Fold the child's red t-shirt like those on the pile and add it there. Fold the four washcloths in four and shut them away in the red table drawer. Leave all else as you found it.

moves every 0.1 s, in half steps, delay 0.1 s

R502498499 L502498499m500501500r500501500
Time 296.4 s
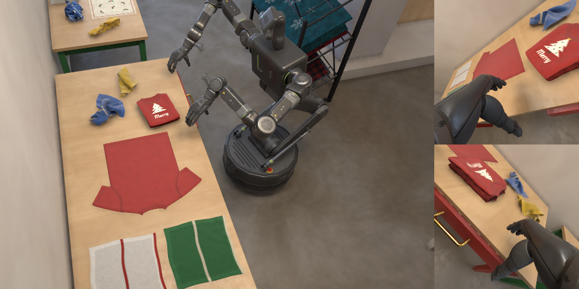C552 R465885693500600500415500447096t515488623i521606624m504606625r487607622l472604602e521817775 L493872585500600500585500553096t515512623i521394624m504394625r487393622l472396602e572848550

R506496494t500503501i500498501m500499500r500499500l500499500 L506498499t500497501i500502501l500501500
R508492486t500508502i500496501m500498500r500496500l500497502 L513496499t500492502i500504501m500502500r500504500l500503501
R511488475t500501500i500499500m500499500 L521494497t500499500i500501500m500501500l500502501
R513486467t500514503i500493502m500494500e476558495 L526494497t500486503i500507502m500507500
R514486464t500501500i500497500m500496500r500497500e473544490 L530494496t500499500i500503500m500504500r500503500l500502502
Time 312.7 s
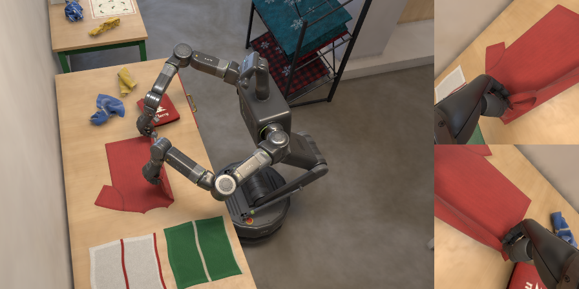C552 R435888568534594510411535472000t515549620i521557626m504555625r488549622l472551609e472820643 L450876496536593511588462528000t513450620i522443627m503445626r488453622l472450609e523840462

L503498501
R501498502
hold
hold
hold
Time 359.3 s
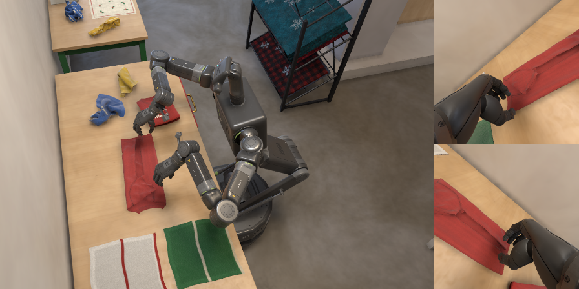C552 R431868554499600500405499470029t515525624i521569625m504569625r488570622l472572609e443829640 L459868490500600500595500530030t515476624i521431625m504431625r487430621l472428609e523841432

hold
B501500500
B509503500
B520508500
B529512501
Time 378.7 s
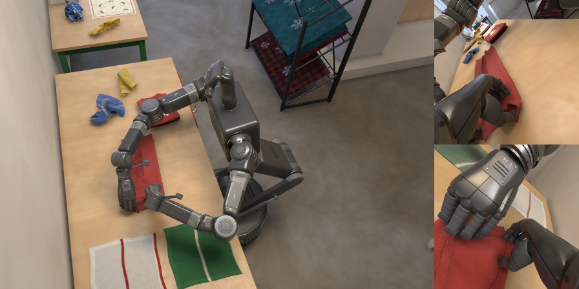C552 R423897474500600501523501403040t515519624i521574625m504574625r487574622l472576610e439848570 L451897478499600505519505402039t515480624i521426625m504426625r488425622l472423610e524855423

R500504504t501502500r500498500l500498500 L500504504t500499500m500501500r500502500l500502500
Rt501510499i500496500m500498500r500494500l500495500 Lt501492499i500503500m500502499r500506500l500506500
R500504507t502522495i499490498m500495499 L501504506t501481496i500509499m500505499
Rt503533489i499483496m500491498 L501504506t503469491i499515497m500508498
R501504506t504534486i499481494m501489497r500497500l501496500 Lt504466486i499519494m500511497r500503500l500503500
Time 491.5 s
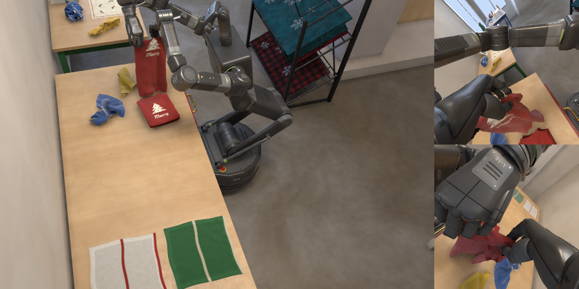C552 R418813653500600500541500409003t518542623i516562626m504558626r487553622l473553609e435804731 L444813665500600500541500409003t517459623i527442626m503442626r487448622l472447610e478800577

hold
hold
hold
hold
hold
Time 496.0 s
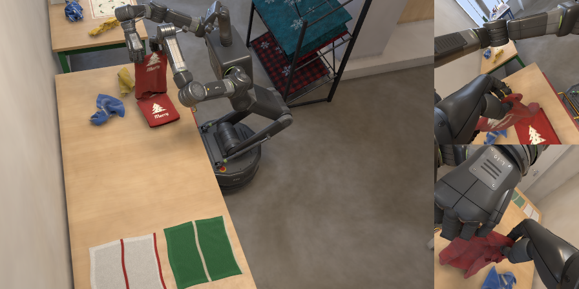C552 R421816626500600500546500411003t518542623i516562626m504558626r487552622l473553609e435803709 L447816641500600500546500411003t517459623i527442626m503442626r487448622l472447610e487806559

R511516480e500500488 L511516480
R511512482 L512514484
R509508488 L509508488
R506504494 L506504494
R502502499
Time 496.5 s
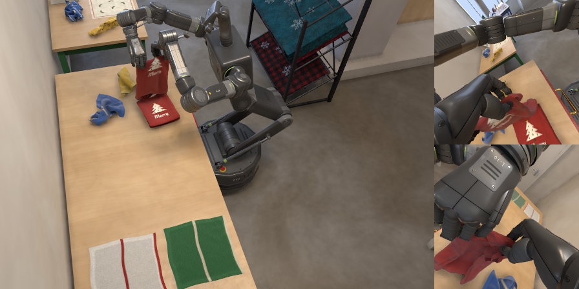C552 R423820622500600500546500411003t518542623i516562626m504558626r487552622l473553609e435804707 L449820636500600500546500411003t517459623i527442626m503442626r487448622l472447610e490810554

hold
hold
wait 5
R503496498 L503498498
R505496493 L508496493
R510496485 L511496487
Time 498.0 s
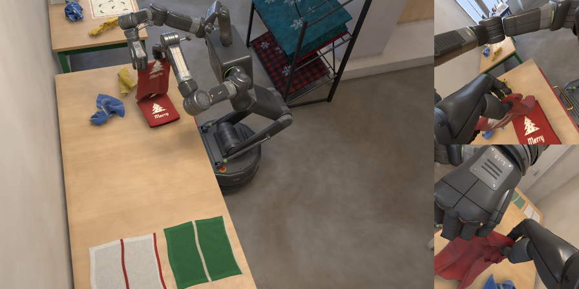C552 R426820616500600500546500411003t518542623i516562626m504558626r487552622l473553609e436803702 L452820631500600500546500411003t517459623i527442626m503442626r487448622l472447610e493811551

R512496481 L512496481e515502486
R512496481 L512496481e517502485
R511496482 L512496481e519502484
R511496482 L512496484
R510496485 L511496487
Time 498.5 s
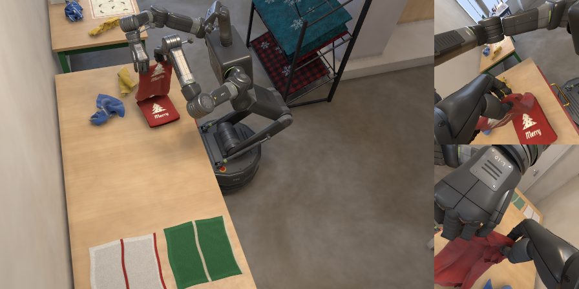C552 R428819611500600500546500411003t518542623i516562626m504558626r487552622l473553609e437802697 L454819625500600500546500411003t517459623i527442626m503442626r487448622l472447610e497812547

R507498489 L508496490
R504498495
L503498501
hold
hold
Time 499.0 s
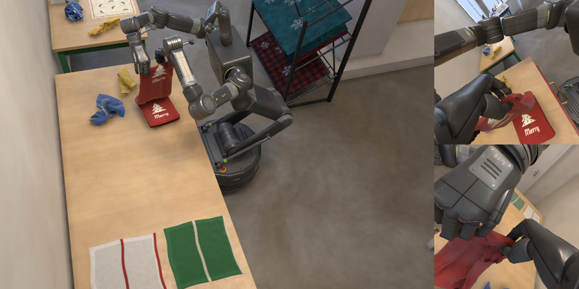C552 R429819609500600500546500411003t518542623i516562626m504558626r487552622l473553609e438802695 L455819624500600500546500411003t517459623i527442626m503442626r487448622l472447610e499812546

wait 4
R503498498 L503498498
R505498493 L506498494
R510498485 L511500487
R512500481 L512502481
R514502480 L514502480
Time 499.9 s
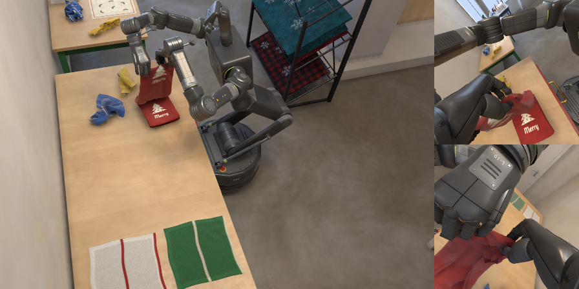C552 R430819607500600500546500411003t518542623i516562626m504558626r487552622l473553609e438802694 L456819621500600500546500411003t517459623i527442626m503442626r487448622l472447610e500813545

R512504481 L512504481
R509508483 L512508484
R509512483 L510512485
R509518483e503504489 L510516485
R510520485 L509520488
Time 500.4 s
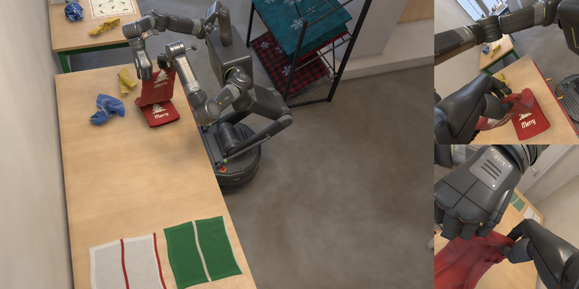C552 R433822602500600500546500411003t518542623i516562626m504558626r487552622l473553609e440803690 L458822616500600500546500411003t517459623i527442626m503442626r487448622l472447610e504816542

R509524488 L509526488
R508526486 L509528488
R508532486 L510530485
R508532486 L509530488
R507532489 L509530488
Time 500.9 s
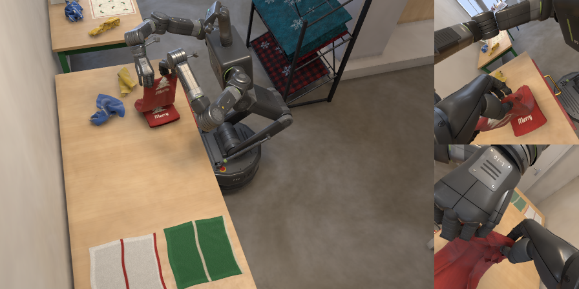C552 R434829597500600500546500411003t518542623i516562626m504558626r487552622l473553609e439805688 L460829612500600500546500411003t517459623i527442626m503442626r487448622l472447610e508821538

R507530489 L508532490e524518486
R507530489 L509530488e527514487
R509528488 L509530488
R509528488 L509528488
R509528488e502502492 L509528488
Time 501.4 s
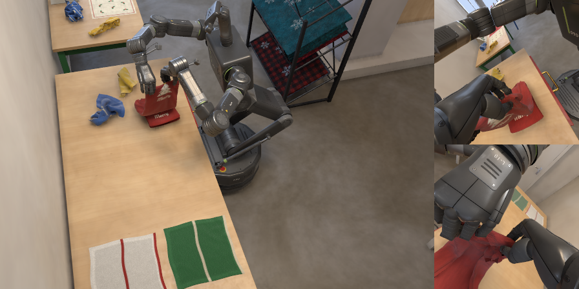C552 R436837594500600500546500411003t518542623i516562626m504558626r487552622l473553609e438809687 L462837609500600500546500411003t517459623i527442626m503442626r487448622l472447610e514825535

R506530487e504498491 L509528488
R507528489e503500489 L507528489
R507528489e501510490 L508528490
R508528490e499512491 L508530490
R505528493 L508528493
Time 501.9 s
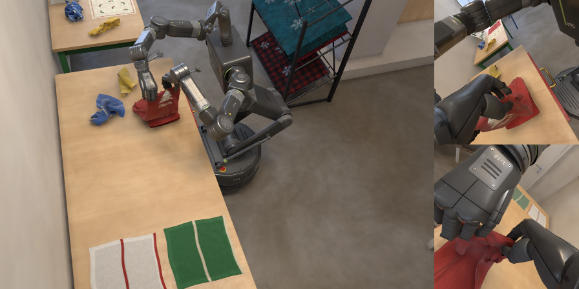C552 R438845590500600500546500411003t518542623i516562626m504558626r487552622l473553609e438811685 L464845605500600500546500411003t517459623i527442626m503442626r487448622l472447610e519829533

R504526495 L505526497
R503524501 L503524501
R500522504 L502524503
R499524505 L501524506
R499522505 L500522507
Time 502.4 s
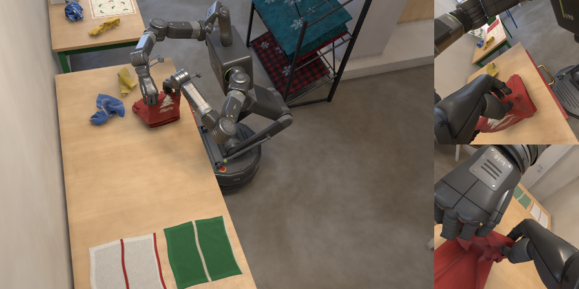C552 R438852590500600500546500411003t518542623i516562626m504558626r487552622l473553609e437815685 L464852604500600500546500411003t517459623i527442626m503442626r487448622l472447610e523833531

R498522508 L498522508
R494520510 L496520509
R494516510 L495516512
R496510509 L497512511
R500504507
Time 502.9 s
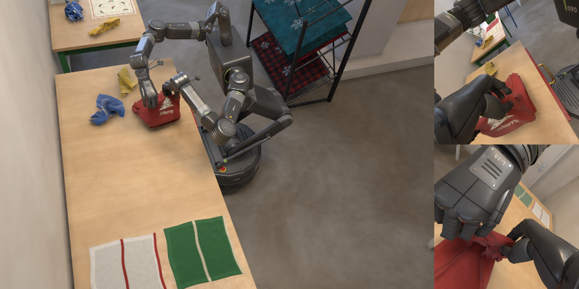C552 R437857591500600500546500411003t518542623i516562626m504558626r487552622l473553609e436818687 L463857606500600500546500411003t517459623i527442626m503442626r487448622l472447610e522835532

R500500504
R501498502
hold
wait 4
R499502505 L500502507
R497506511501500502500 L497506511503500501500
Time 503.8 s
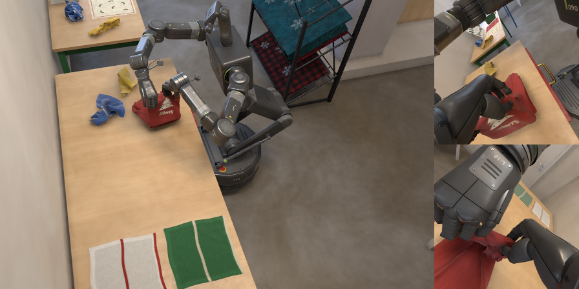C552 R437858591500600500546500411003t518542623i516562626m504558626r487552622l473553609e435818687 L463858606500600500546500411003t517459623i527442626m503442626r487448622l472447610e522835532

R493512516 L494512517
R491516519503500501500 L492516521503502501500
R488518523503500501500 L490518522501502502500
R488518523504500502500 L490518522504500502500
R490516522 L493518523
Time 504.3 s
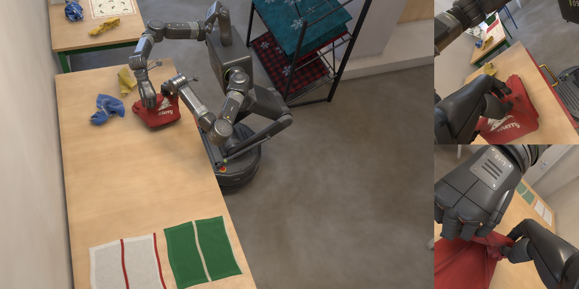C552 R435862595499600502546502411003t518542623i516562626m504558626r487552622l473553609e434819690 L461861610499600502546502411003t517459623i527442626m503442626r487448622l472447610e520837532

R492518521504500502500 L493520523504500502500
R490518522504502502500 L492520521504500502500
R492520521504502502500 L492520521504500502500
R492518521504500502500 L492518521504500502500
R492518521505500501500 L493518523504500502500e490506503
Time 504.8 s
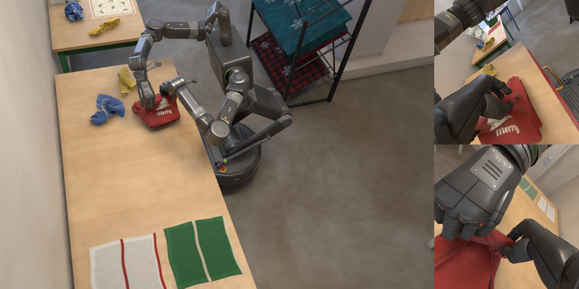C552 R432867601497600505546506411003t518542623i516562626m504558626r487552622l473553609e432822694 L458867615497600506546506411003t517459623i527442626m503442626r487448622l472447610e516841534

R492518521505500501500 L493518523504500502500
R492520521504500502500 L492520521505500504500
R492518521504500502500 L492520521
R491518519505500504500 L493518520504500502500
R492518518505500504500 L493518520505500501500
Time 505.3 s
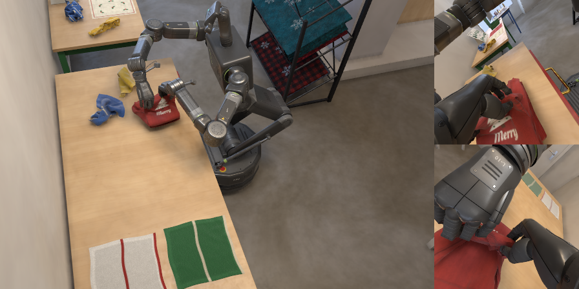C552 R429872605495599509546511412003t518542623i516561626m504558626r487552622l473553609e431823697 L455872620495599509546510412002t517459623i527442626m503442626r487448622l472447610e514843535

R492518518504500502500 L492518518506500503500
R492518518505502501500 L494518517505500504500
R492516518505502501500 L494518517504500502500
R493516516505500504500e500498504 L495516519504500502500
R493516516505500504500 L494516517504500502500
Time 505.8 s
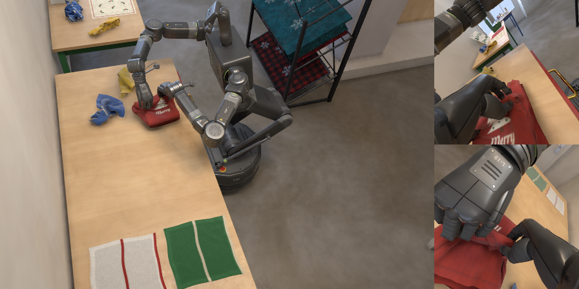C552 R427877610493599514546515412003t518542623i516561626m504558626r487552622l473553609e431825699 L453877624493599513546515412002t517459623i527442626m503442626r487448622l472447610e513847536

R495514515 L496514516504500502500
R495514515503500501500 L496516514504500502500
R495514515 L496514514
R494514513 L495514515
R495512512 L496512514
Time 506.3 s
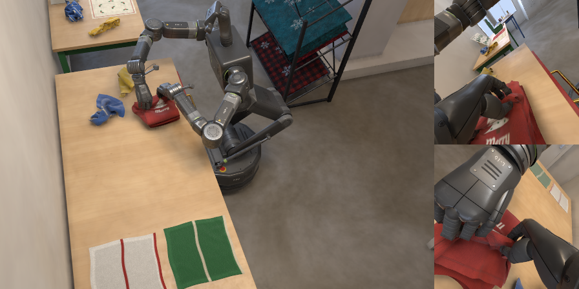C552 R426881612492598516546517413003t518542623i516561626m504558626r487552622l473553609e430825700 L452881627492598516545518413002t517459623i527442626m503442626r487448622l472447610e512849537

R495512512 L495512512
R497510511 L498510508
R498508508 L500508507
hold
R499502503 L500500504
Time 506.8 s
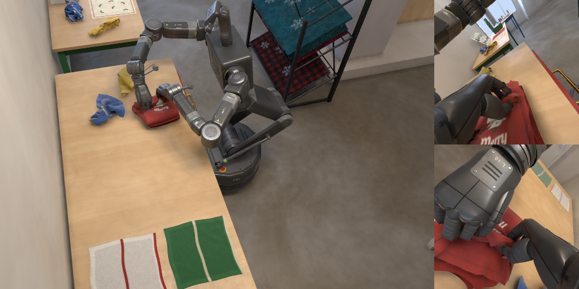C552 R425883614492599515546517413003t518542623i516561626m504558626r487552622l473553609e430827702 L451883629492598516545518413002t517459623i527442626m503441626r487448622l472447610e510851538

hold
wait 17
R502492499
R504484495497500499500
R507476492494500497500
R509474488491502496500
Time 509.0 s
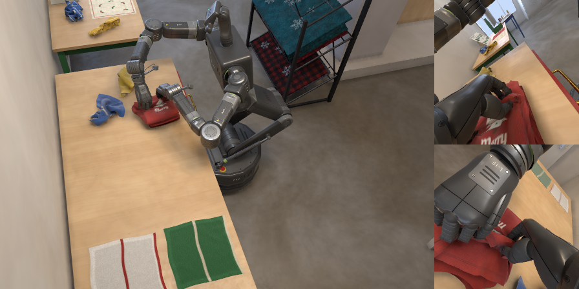C552 R426881613493599514546515413003t518542623i516561626m504558626r487552622l473553609e430827702 L451883629492598516545518413002t517459623i527442626m503441626r487448622l472447610e510851538

R508476486491502496500
R507484484491500496500
R507496484486500492500e498512501
R505504485481500491500i504476490
R502502492484502493500t501525488i504479492m501491496r500501499l500502500
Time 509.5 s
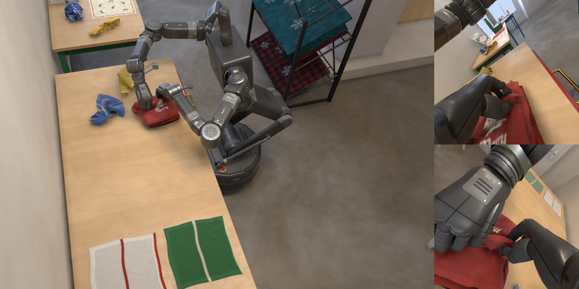C552 R427879610497600506546506412003t518542623i516561626m504558626r487552622l473553609e430828702 L451883629492598516545518413002t517459623i527442626m503442626r487448622l472447610e510851538

Rt498508497i504488496m501497498r500504500l499506500
R502492499t497492501i503499499m500503499r500508499l498510500
R502490499t495494501i501497499m500501499r500506500l500506500
R500488500t495490500i501504499m500506499r500509500l500507500
R500484500t496495500i501502500m500503500r500503500l501503500
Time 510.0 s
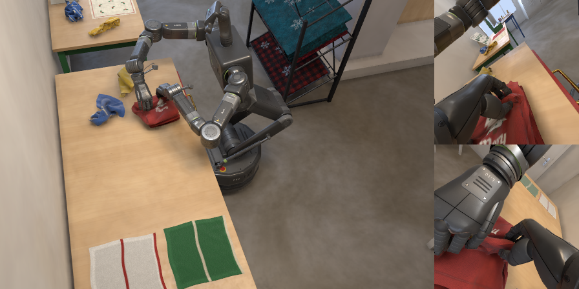C552 R427879608500600501546501411012t516533625i521560626m504560625r487560621l472562609e429830704 L451883629492598516545518413002t517459623i527442626m503442626r487448622l472447610e510851538

R497472502499504498500t497491499i501508499m500507500r500507500l500507500
R494458501499508498500t498495499i500503500m500502500r500503500l500503500
R486446504500510500500t500496500i500505500m500504500r500505500l500506500
R483444503500510500500t502499500m500503500r500504500
R479458503500512500500i500503500l500504500
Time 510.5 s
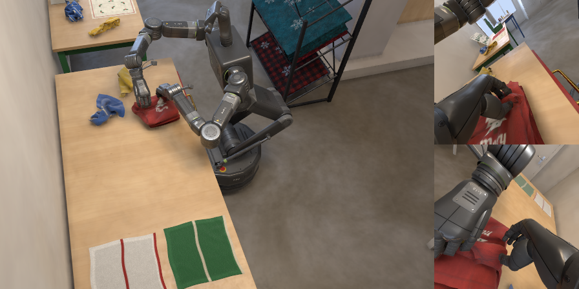C552 R425870608500600500541500409028t513524624i521567625m504567625r487568622l472569609e429827704 L451883629492598516545518413002t517459623i527442626m503442626r487448622l472447610e510851538

R479476503500518500500t501500500i500502500m500503500r500503500l500503500e502480503
R476488507500524500500r500501500e502480515
R476494510498530501500t500499500i500502500r500501500
R472498512498532501500i500501500r500501500
R470500513500532500500t500498500i500501500m500501500l500501500
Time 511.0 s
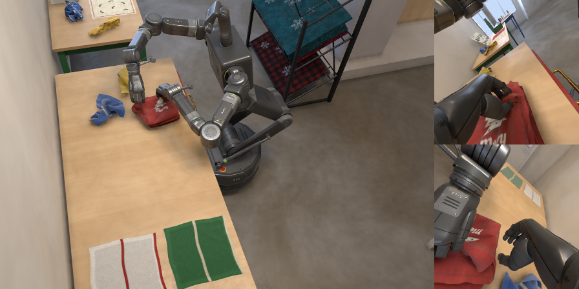C552 R419866609500600500523500403032t515523624i521571625m504571625r487571622l472573609e430821707 L451883629492598516545518413002t517459623i527442626m503442626r487448622l472447610e510851538

R470498515500534500500i500501500r500501500
R469498518500534500500m500502500r500502500l500502500
R465500520500532500500i500501500r500501500
R462502522500532500500t500498500i500502500r500502500
R459500524501532502500r500501500e505480520
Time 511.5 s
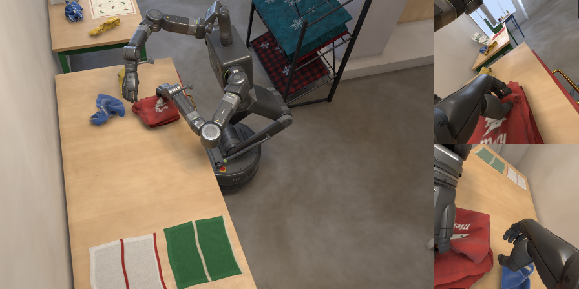C552 R410867613501600500493500400036t515522624i521572625m504573625r487573622l472575609e430818713 L451883629492598516545518413002t517459623i527442626m503442626r487448622l472447610e510851538

R458500527501534502500m500501500r500501500l501501500e505478516
R456502528500534500500e504482514
R456504528498532501500t501499500i500501500m500501500r500501500l500502500
R463504524498526501500l500501500
R472502519500520500500
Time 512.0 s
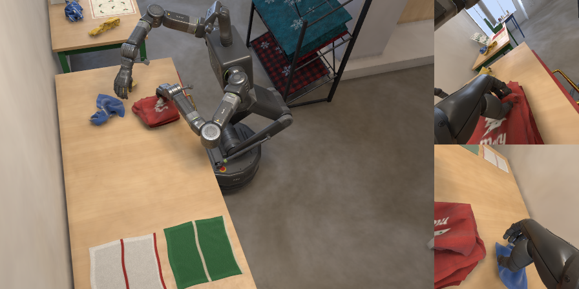C552 R400868619500600500468500405039t515520624i521574625m504574625r487574622l473577609e431814716 L451884629492598516545518413002t517459623i527442626m503442626r487448622l472447610e510851538

R485500511
R494500506501504502500
R501498502
hold
hold
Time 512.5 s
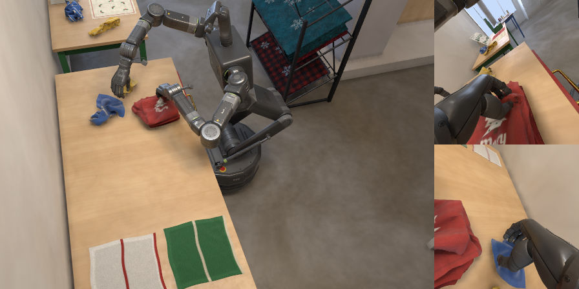C552 R397868621500600500462500408040t515520624i521574625m504574625r487575622l473577609e431814717 L451883629492598516545518413002t517459623i527442626m503442626r487448622l472447610e510851538

hold
hold
R502498503
R501498506
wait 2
R503498501
hold
R504500500502504499500
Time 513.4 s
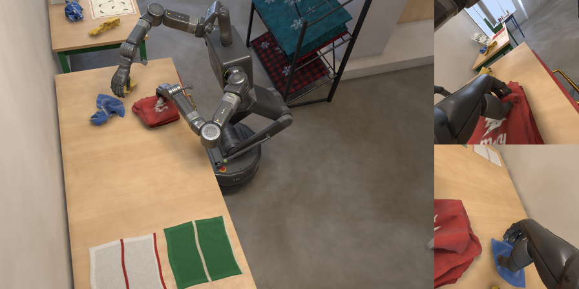C552 R397868621500600500462500408040t515520624i521574625m504574625r487575622l473577609e431814718 L451883629492598516545518413002t517459623i527442626m503442626r487448622l472447610e510851538

R507502500502508496500
R511504498506516494500
R514508496509522492500
R518510494511528491500
R518514494513530490500
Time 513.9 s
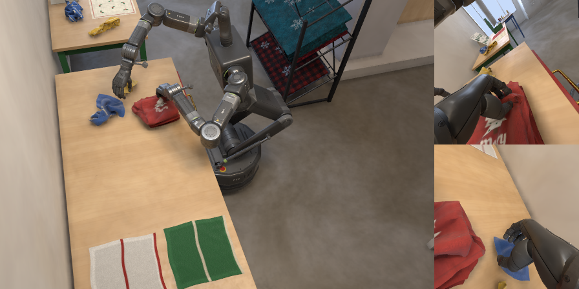C552 R399870620505600505451506413040t515520624i521574625m504574625r487575622l473577609e431812715 L451883629492598516545518413002t517459623i527442626m503442626r487448622l472447610e510851538

R516516495513530490500m500501500e510480466
R514516496513530490500
R512516497511528491500
R512520497512528488500
R510520497512530488500
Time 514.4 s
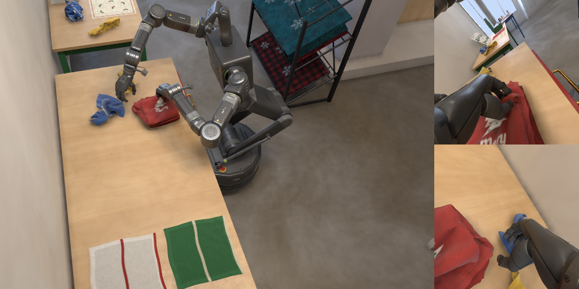C552 R403874619515598513432520429040t515520624i521574625m504575625r487575622l473577609e433808707 L451883629492598516545518413002t517459623i527442626m503442626r487448622l472447610e510851538

R510520497513530490500
R510520497511526491500
R508520498509522492500
R506522499506516494500
R506524499503508498500
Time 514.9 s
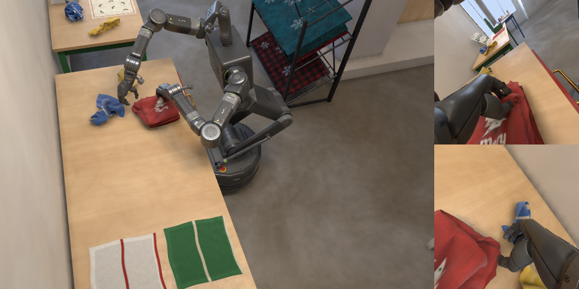C552 R405880618527595517420532449040t515520624i521574625m504575625r487575622l473577609e435810697 L451883629492598516545518413002t517459623i527442626m503441626r487448622l472447610e510851538

R504526500
R506526499e501506490
R504524500e499508491
R503518498
R503512501
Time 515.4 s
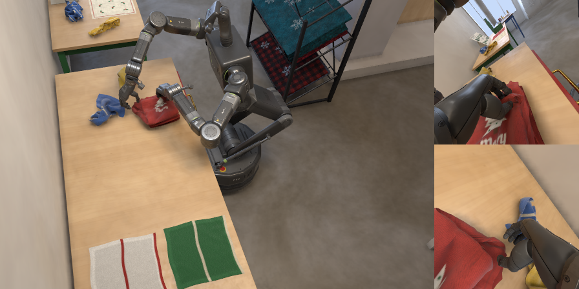C552 R406887617528595517420533450040t515520624i521574625m504575625r487575622l473577609e434812695 L451884629492598516545518413002t517459623i527442626m503441626r487448622l472447610e509851538

R501504502
hold
hold
hold
R501500502
R501504502
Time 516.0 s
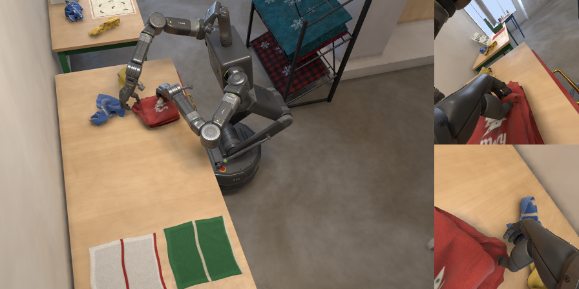C552 R406888617528595517420533450040t515520624i521574625m504575625r487575622l473577609e434812695 L451883629492598516545518413002t517459623i527442626m503441626r487448622l472447610e509851538

R501508502
R501508502
hold
hold
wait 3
R502500503502500496500t500502500i500499500r500496500l500496500
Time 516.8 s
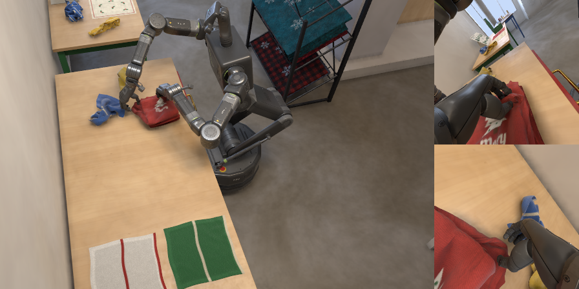C552 R406889617528595517420533450040t515519624i521574625m504575625r487575622l473577609e434813695 L451884629492598516545518413002t517459623i527442626m503441626r487448622l472447610e509851538

R505500504503500494500t500511498i499494499m500497499r500495500l500495500
R506500506504500491500t500504500i500495500m500495500l500497500
R506500506506500490500t500503500i500496500r500496500l500496500
R503500505507500492500t500502501i500497501m500496501
R505500504505500493500i500496500m500496500r500496500l500495500
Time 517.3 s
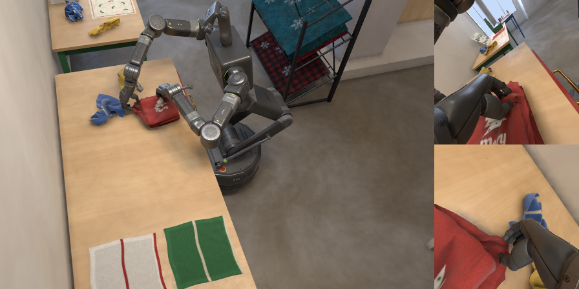C552 R407890618534592521422540451030t515525624i521569625m504570625r487569622l472571609e434815694 L451883629492598516545518413002t517459623i527442626m503441626r487448622l472447610e509851538

R506498506t500502501i500496500m500495500r500497500
R508498507t500503500i500495500m500495500r500495500l500495500
R508496507t500503500i500496500m500495500
R507496505499502503500t499503500i500495500m500495500r500495500l500495500
R506496506t500503501m500496500
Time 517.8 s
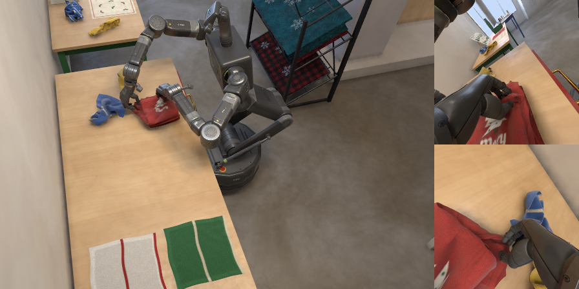C552 R408889619536591522423542452018t515530624i521563625m504563625r487563622l472565609e434816693 L451883629492598516545518413002t517459623i527442626m503441626r487448622l472447610e509851538

R505496504498500504500
Rt500501500i500498500r500498500l500498500
Rt501514495i499491497m500495498r500493500l500493500
Rt503525490i499485495m500492497
Rt503525490i499487495
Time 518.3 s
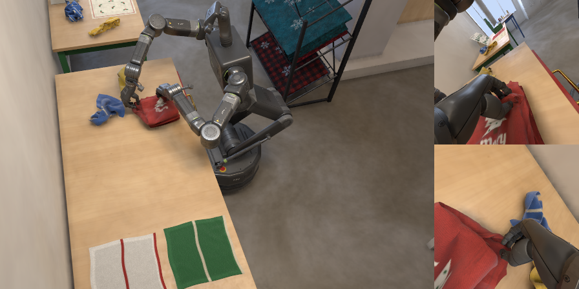C552 R409889619534591521422540452000t515539622i520553623m504556624r487555622l472557610e434814694 L451883629492598516545518413002t517459623i527442626m503442626r487448622l472447610e509851538

R499500503i500491496m501495498
Rt503522489i500487495m501496499r500498500l500498500
Rt503523489m500496499
Rt504525487i498484493m500494498r500498500
Rt504528485i497483492m500493497r500498500l501498500
